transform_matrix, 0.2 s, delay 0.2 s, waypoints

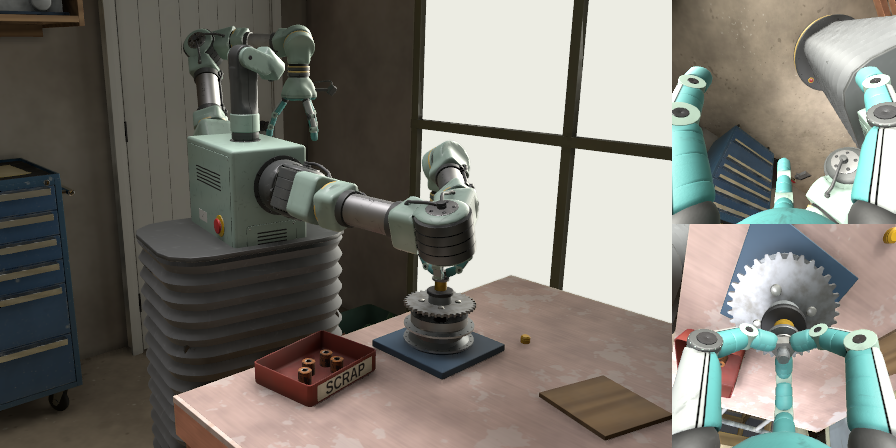R 294 -366 166, -1 0 -100, 18 -98 0, 14, tips 0 -16 132, 13 8 132, -13 7 132. L 291 249 398, 0 0 -100, 0 -100 0, 142, tips 0 82 147, 71 -41 147, -71 -41 147. Base. Camera -576 -1396 636, 50 83 -26, 86 -51 0
right matrix: 0.984 0.177 -0.006 0.294 0.177 -0.984 -0.002 -0.366 -0.007 0.001 -1.000 0.166; gripper: 0.014; thumb: 0.000 -0.016 0.132; index: 0.013 0.008 0.132; middle: -0.013 0.007 0.132
left matrix: 1.000 0.001 -0.002 0.291 0.000 -1.000 -0.001 0.249 -0.002 0.001 -1.000 0.398; gripper: 0.142; thumb: 0.000 0.082 0.147; index: 0.071 -0.041 0.147; middle: -0.071 -0.041 0.147
base: 0.000 0.000 0.000

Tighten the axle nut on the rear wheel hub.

right matrix: 0.704 -0.710 -0.002 0.294 -0.710 -0.704 0.003 -0.366 -0.004 -0.001 -1.000 0.167; gripper: 0.000; thumb: 0.000 -0.007 0.126; index: 0.000 0.000 0.122; middle: 0.001 -0.001 0.122
left matrix: 1.000 0.001 -0.001 0.290 0.001 -1.000 -0.001 0.248 -0.001 0.001 -1.000 0.398
base: 0.001 0.000 -0.001
